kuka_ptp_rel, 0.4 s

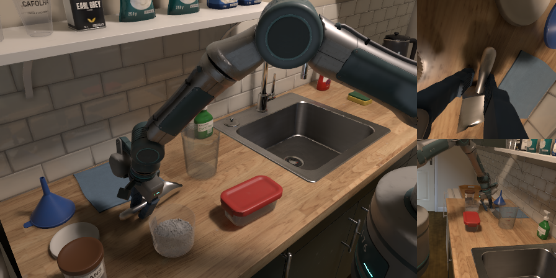R joints 6 59 80 -24 26 143, 744 -115 27, 27 -21 -94, 74 -58 34, 26. Torso joints 326. Camera 481 543 643, 8 -85 -51, -100 -10 0

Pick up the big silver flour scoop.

PTP_REL {A1 -0.13, A2 0.00, A3 -0.01, A4 -1.04, A5 0.17, A6 0.92}
GRIP(2.8)
